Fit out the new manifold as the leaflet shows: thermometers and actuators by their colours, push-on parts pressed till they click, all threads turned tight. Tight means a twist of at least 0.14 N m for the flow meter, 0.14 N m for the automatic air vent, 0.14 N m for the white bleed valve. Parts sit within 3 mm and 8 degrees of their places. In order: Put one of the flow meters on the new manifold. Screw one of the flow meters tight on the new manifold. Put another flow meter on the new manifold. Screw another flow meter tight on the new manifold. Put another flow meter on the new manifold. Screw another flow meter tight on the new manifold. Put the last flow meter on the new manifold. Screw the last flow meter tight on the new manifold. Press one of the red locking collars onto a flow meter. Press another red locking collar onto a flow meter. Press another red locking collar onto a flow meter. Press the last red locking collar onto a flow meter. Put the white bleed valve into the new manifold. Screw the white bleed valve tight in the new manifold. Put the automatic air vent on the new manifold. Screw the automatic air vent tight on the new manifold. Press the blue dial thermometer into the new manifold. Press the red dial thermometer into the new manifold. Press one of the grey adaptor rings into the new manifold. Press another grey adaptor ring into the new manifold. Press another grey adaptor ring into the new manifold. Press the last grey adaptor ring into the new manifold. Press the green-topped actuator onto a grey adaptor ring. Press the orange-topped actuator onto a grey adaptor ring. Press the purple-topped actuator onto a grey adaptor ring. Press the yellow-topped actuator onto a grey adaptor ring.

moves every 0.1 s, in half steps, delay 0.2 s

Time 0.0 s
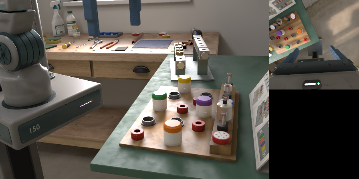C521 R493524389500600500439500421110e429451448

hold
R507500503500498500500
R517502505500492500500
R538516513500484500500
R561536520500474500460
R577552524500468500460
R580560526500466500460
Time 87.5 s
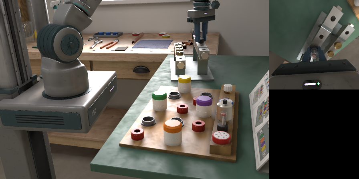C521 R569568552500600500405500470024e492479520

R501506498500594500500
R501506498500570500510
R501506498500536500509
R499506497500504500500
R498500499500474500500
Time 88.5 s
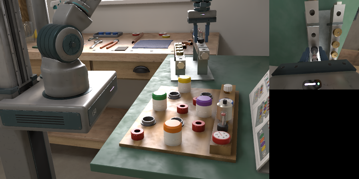C521 R569569552500600500401500488033e492480521

R501500498500386500500e511496478
R500498500500386500500
R500498500500386500500
R500500500500386500500
R501500498500386500500
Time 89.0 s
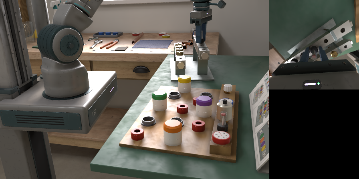C521 R569568552500600500459500409033e495478515

R500500500500386500500
R500498500500386500500
R500498500500386500500
R500498500500386500500
R501500498500386500500
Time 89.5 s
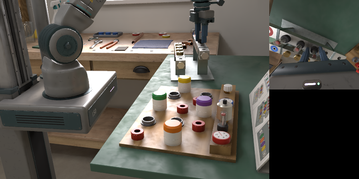C521 R569568552500600500557500418033e499478508

R501500498500386500500
R498500499500386500500
R498500499500386500500
R500500500500388500500
R501500498500408500500
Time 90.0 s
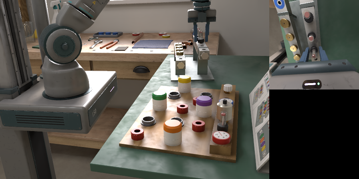C521 R569568552500600500600500505033e504478502

R500500500500434500500
R500500500500464500500
hold
hold
R498498499500500500488
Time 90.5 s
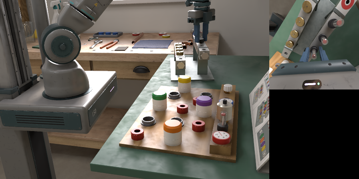C521 R569568552500600500584500554033e506479499

hold
R500500500
hold
hold
R500500500501500498496
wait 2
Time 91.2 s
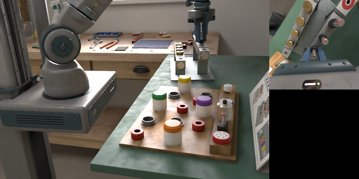C521 R569568552500600500584500554025e506479498

R500500500500524500500
R500500500500550500500
R500500500500580500500
R500500500500602500500e481494527
R500500500500612500500
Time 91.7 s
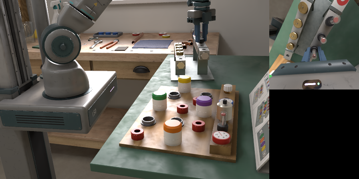C521 R569568552500600500594500533025e504479500

R500500500500614500500
R500500500500616500500
R500500500500616500500
R500500500500616500500
R500500500500614500500
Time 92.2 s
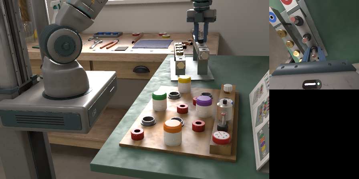C521 R569568552500600500578500438025e500478507

R500502500500614500500
R500502500500616500500
R500502500500616500500
R500502500500616500500
R500502500500616500500
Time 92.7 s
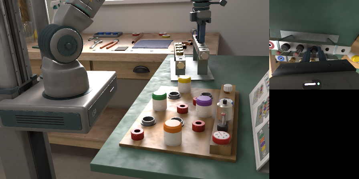C521 R569568552500600500486500401025e496478513

R500502500500614500500e483506532
R500502500500614500500
R500502500500616500500
R500502500500616500500
R500502500500612500500
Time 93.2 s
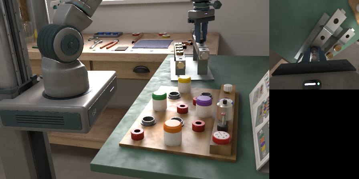C521 R569568552500600500408500461025e492479521

R500502500500592500500
R500502500500566500510
R500502500500532500508
R500502500500502500500
R501500498500474500500
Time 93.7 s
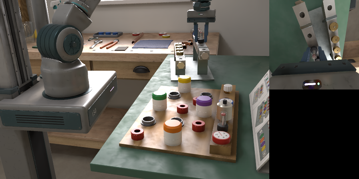C521 R569569552500600500408500539035e490481525

R501498498500450500500
R500498500500422500500
R500498500500400500500
R500498500500388500500
R501500498500386500500
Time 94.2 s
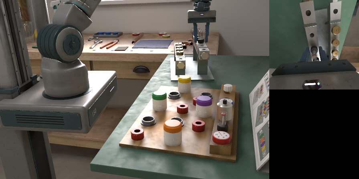C521 R569569552500600499400500498033e492480522

R499500497500386500500
R500498500500386500500
R500498500500386500500
R500500500500386500500e513498479
R498500499500386500500
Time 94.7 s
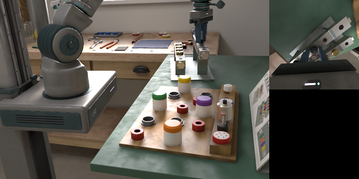C521 R569568552500600499450500414033e496478514

R498498499500386500500
R501498498500386500500
R501500498500386500500
R500500500500386500500
R500498500500386500500
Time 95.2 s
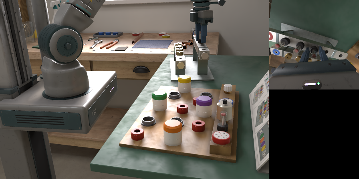C521 R569568552501600500548499412033e499477508

R500498500500386500500
R500500500500386500500
R500500500500384500500
R500500500500388500500
R500500500500408500500
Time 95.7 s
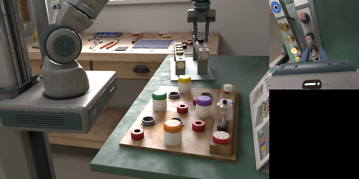C521 R569568552500600500600500495033e504478502

R500500500500434500500
R500500500500464500500
hold
hold
R498498499500500500488
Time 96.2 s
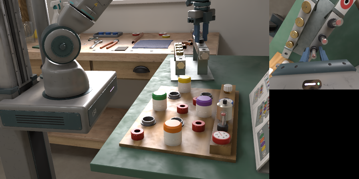C521 R569568552500600500584500554033e506479498

hold
hold
hold
hold
hold
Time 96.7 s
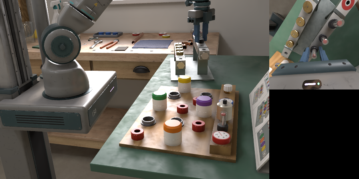C521 R569568552500600500584500554024e506479498

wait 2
R501500498500524500500
R501500498500550500500
R500502500500580500500e484494524
R500502500500602500500
R500502500500614500500
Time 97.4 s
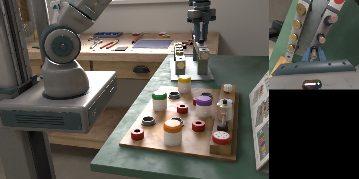C521 R569568552500600500597500525024e504478501

R500502500500614500500
R500502500500614500500
R500502500500616500500
R500502500499616502500
R500502500499616502500
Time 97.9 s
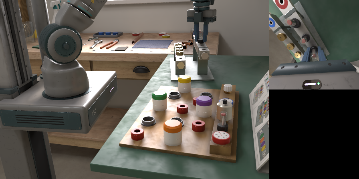C521 R569568552501600500571500430024e500477507

R500502500500614500500
R500502500500614500500
R500502500500616500500
R500502500500616500500
R500502500500616500500
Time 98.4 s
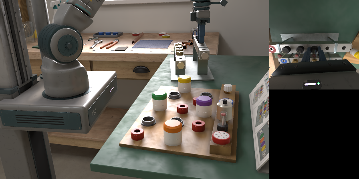C521 R569568552500600500476500403024e496478513

R500502500500616500500
R500502500500614500500
R500502500500614500500e483510532
R500504500500616500500
R500504500500612500500
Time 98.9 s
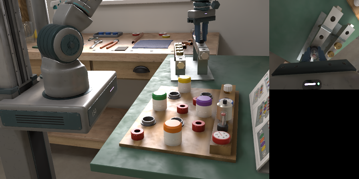C521 R569568552500600500404500470024e492479520

R500504500500592500500
R500502500500566500510
R500502500500534500509
R500502500500504500500
R501500498500474500500
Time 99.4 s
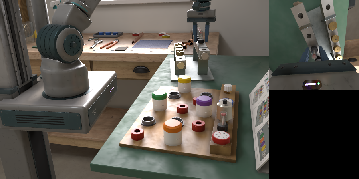C521 R569568552500600500408500540033e490481525

R501500498500450500500
R500500500500420500500
R500498500500398500500
R500498500500388500500
R500500500500386500500
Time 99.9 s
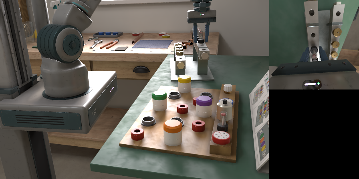C521 R569569552500600500401500487033e492480522

R500500500500386500500
R500498500500386500500
R501498498500386500500
R500500500500386500500
R498500499500386500500
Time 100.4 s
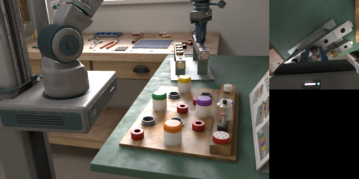C521 R569568552500600499459500409033e495478515

R498500499500386500500
R500498500500386500500e512498481
R500500500500386500500
R500500500500386500500
R501500498500386500500
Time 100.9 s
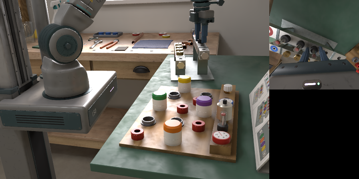C521 R569569552501600500557499418033e499477509

R501498498500386500500
R500500500500386500500
R498500499500386500500
R500500500500390500500
R500500500500408500500
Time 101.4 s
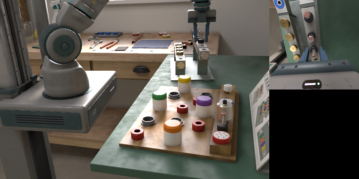C521 R569569552500600500600500506033e503478502

R500500500500432500500
R500500500500464500500
R500500500500488500500
hold
R500500500500500500488
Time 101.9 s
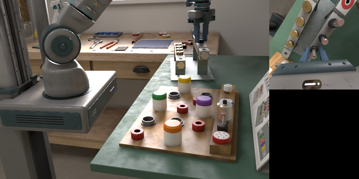C521 R569569552500600500584500554033e506479499

hold
R500498500
hold
R500498500501500498496
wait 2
R500498500500524500500
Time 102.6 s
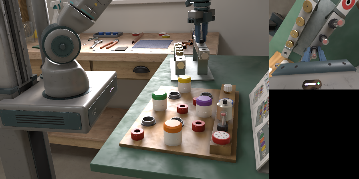C521 R569569552500600500584500554024e506479499

R500498500500550500500
R500500500500580500500
R500500500500600500500
R500500500500612500500
R500500500500616500500
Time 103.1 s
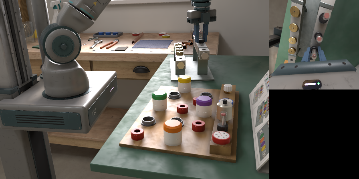C521 R569569552500600500600500505024e504478502

R500500500500616500500
R500500500500616500500
R500500500500616500500e481500531
R500500500500614500500
R500500500500614500500
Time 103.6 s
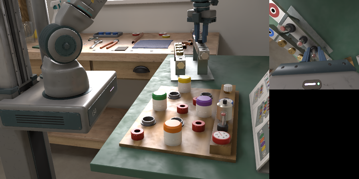C521 R569569552500600500555500417024e499477508

R500500500500616500500
R500500500500616500500
R500500500500616500500
R500500500500614500500
R500500500500614500500
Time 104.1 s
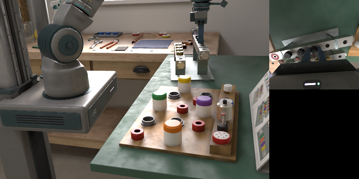C521 R569569552500600500457500410024e495478515

R500500500500616500500
R500500500500616500500
R500502500500616500500
R500502500500612500500
R500502500500592500500
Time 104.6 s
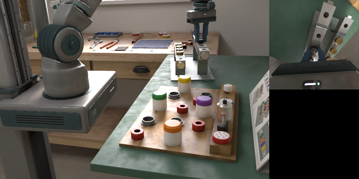C521 R569569552500600499400500491024e492480522

R500502500500566500510e490508520
R500500500502534501508
R500500500500504500500
R501500498500474500500
R501500498500448500500
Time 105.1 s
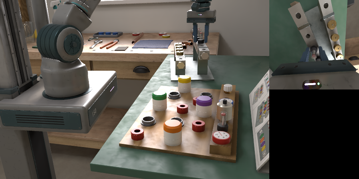C521 R569569552500600500408500539032e490481525

R500500500500420500500
R501498498501400498500
R500498500500388500500
R499500497500386500500
R500500500500386500500
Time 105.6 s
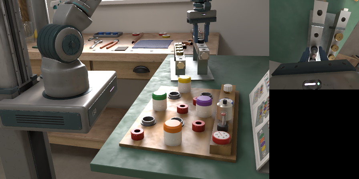C521 R569569552500600500405500468032e492479520

R500498500500386500500
R500498500500386500500
R500500500500386500500
R498500499500386500500
R498500499500386500500e512498481
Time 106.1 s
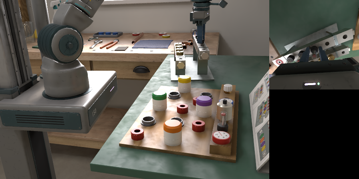C521 R569569552500600500478500402032e496478513

R500500500500386500500
R500498500500386500500
R501498498500386500500
R501498498500386500500
R500500500500386500500
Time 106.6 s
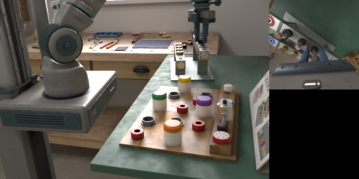C521 R569569552500600500572500431032e500477507

R500500500500386500500
R500500500500386500500
R500500500500390500500
R500500500500408500500
R500500500500432500500
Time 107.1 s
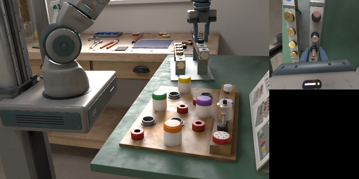C521 R569569552500600500597500525032e504478501

R500500500500464500500
R498500499500488500500
hold
R500498500500500500489
hold
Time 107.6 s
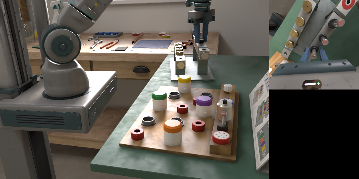C521 R569569552500600500584500554032e506479499

R500500500
hold
R500500500500500500496
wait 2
R500500500500524500500
R500500500500550500500
R500500500500580500500
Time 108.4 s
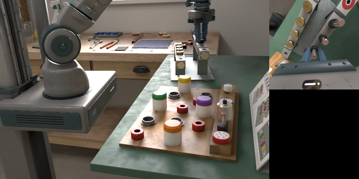C521 R569569552500600500587500549025e506479499

R500500500500600500500
R500502500500612500500
R500502500500616500500
R500502500500616500500
R500502500500616500500
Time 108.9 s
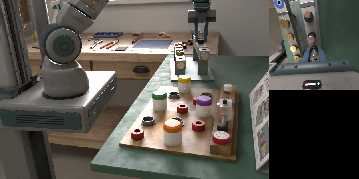C521 R569569552500600500594500465025e502478504

R500502500500614500500e481500531
R500502500500614500500
R500502500500616500500
R500502500500616500500
R500502500500616500500
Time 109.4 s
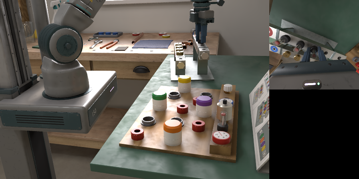C521 R569569552500600500517500402025e497478511

R500502500500616500500
R500502500500616500500
R500502500500616500505
R500502500500616500500
R500502500500618500500
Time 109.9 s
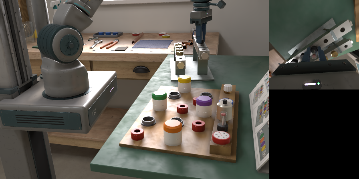C521 R569569552500600499425500434025e494479518

R500502500500618500500
R500502500500614500500
R500502500500594500500
R501502498500570500500e489510522
R501502498500540500500
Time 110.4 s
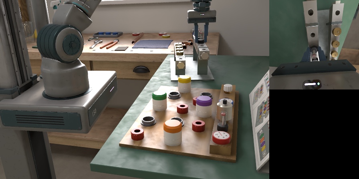C521 R569569552500600499403500525025e491481524

hold
hold
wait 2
R500502500500502500512
hold
hold
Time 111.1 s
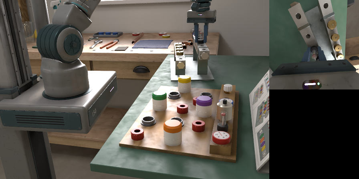C521 R569569552500600500409500541025e490482526

hold
hold
hold
R499486497
R499474493500496500500
R496474473500486500500
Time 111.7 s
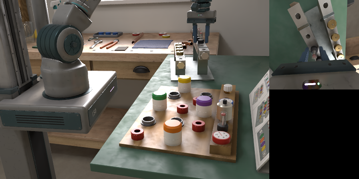C521 R569568552500600499409500542037e489482526

R493484443500472500500
R490492408500456500500
R487496383500442500500
R485500371500436500500
R484502369500434500500
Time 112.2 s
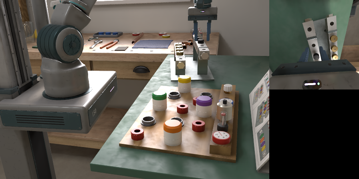C521 R567565535500600500401500513037e487473515

R484502367500434500500
R483502364500434500500
R484504367500434500500
R484506369500432500500
R484506367498432499500
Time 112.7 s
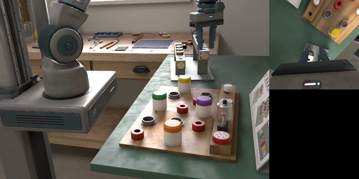C521 R563565500501600500411501455037e486463496

R484506367497434501500
R484506369497434501500
R484508369500434500500
R484508367500434500500
R485510365500434500500
